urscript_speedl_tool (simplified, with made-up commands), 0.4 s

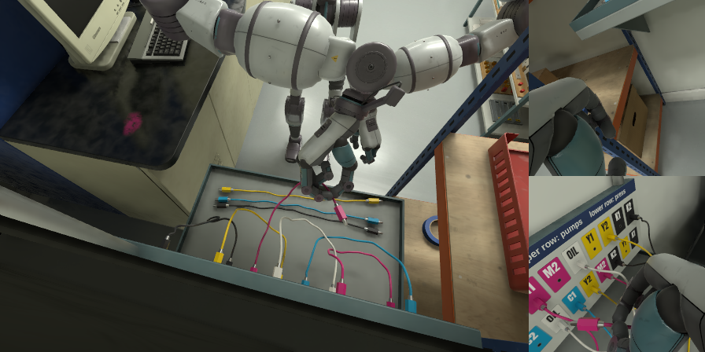R 103 509 212, 23 74 -63, -97 17 -16, 0, tips 24 49 134, 28 66 136, 9 56 78. L 291 836 522, 0 100 0, -34 0 94, 16, tips 24 -32 133, 25 -84 135, 9 -54 93. Base. Camera 1539, -7 88 46, 100 7 0

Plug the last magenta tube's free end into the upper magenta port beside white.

right: speedl(in_tool([0.072, 0.075, 0.077, -0.42, 0.14, 0.53]), a=5)
right: rq_move(255)
right: set_thumb([0.002, 0.010, -0.010])
right: set_index([0.002, -0.010, -0.010])
right: set_middle([0.000, 0.000, 0.000])
left: speedl(in_tool([0.000, 0.000, 0.000, 0.00, 0.00, 0.00]), a=5)
left: rq_move(219)
left: set_thumb([0.000, 0.000, 0.000])
left: set_index([0.000, 0.000, 0.000])
left: set_middle([0.000, 0.000, 0.000])
set_base([0.000, 0.000, 0.000])
